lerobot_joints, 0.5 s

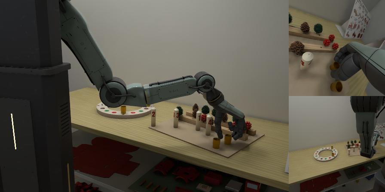R joints 69 22 80 1 -65 -1, 332 -601 45, 0 0 -100, 37 -93 0, 40, tips 19 27 148, 30 86 150, 8 85 150, -13 48 80. Torso joints 647. Base. Camera -813 -559 506, 93 26 -26, 27 -96 1
{"j1.pos": 69.1, "j2.pos": 21.9, "j3.pos": 80.5, "j4.pos": 0.5, "j5.pos": -65.5, "j6.pos": -0.6, "grip.pos": 34, "thumb_x.pos": 19.1, "thumb_y.pos": 26.7, "thumb_z.pos": 148.5, "index_x.pos": 30.4, "index_y.pos": 85.5, "index_z.pos": 149.6, "middle_x.pos": 8.2, "middle_y.pos": 85.3, "middle_z.pos": 150.1, "ring_x.pos": -13.3, "ring_y.pos": 48.1, "ring_z.pos": 79.8, "t1.pos": 646.8, "forward.pos": 0.0, "left.pos": 0.0, "turn_left.pos": 0.0}

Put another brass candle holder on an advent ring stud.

{"j1.pos": 69.1, "j2.pos": 21.8, "j3.pos": 79.9, "j4.pos": 0.5, "j5.pos": -64.7, "j6.pos": -0.6, "grip.pos": 21, "thumb_x.pos": 19.2, "thumb_y.pos": 34.0, "thumb_z.pos": 148.5, "index_x.pos": 30.4, "index_y.pos": 78.0, "index_z.pos": 149.6, "middle_x.pos": 8.2, "middle_y.pos": 75.8, "middle_z.pos": 149.5, "ring_x.pos": -13.3, "ring_y.pos": 48.3, "ring_z.pos": 79.0, "t1.pos": 646.8, "forward.pos": 0.0, "left.pos": 0.0, "turn_left.pos": 0.0}
